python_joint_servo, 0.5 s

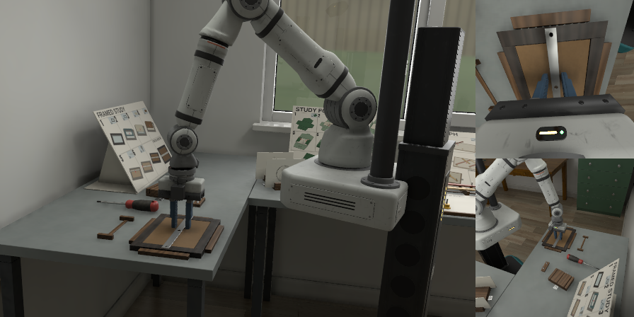R joints -47 46 117 0 18 -66, 373 332 26, 0 0 -100, -93 -38 1, 26. Torso joints 489. Base. Camera -292 1182 450, 50 -84 -22, -85 -52 5
arm.servo_j([-0.814, 0.796, 2.046, 0.001, 0.306, -1.144])
arm.gripper.move(0.026)
torso.move(0.489)
base.move(0.000, 0.000, 0.000)

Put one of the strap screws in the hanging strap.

arm.servo_j([-0.808, 0.747, 2.061, 0.004, 0.340, -1.161])
